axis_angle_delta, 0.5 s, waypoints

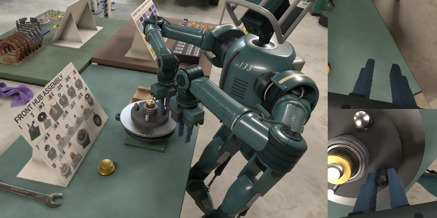R 340 -102 154, 0 0 -100, -97 -25 0, 18. L 369 169 244, -1 0 -100, -28 96 1, 25. Base. Camera 679 827 845, -28 -77 -57, -95 30 6

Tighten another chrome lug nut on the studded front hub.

right position: -0.1 0.0 0.0; rotation: 0.40 0.73 0.56 0.6; gripper: 3.3
left position: 0.0 0.0 0.0; rotation: -0.21 -0.02 0.98 0.2
base: 0.0 0.0 0.0
